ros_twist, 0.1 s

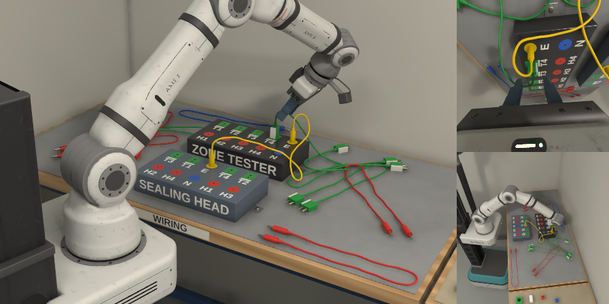R 650 41 126, -14 54 -83, -97 -24 1, 40. Base. Camera -632 -1001 805, 65 63 -43, 70 -71 2

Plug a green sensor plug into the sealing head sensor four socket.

twist: {linear: {x: 0.027, y: -0.020, z: 0.106}, angular: {x: -0.23, y: -0.19, z: 0.24}}
gripper: {position: 0.033}
cmd_vel: {linear: {x: 0.000, y: 0.000}, angular: {z: 0.00}}
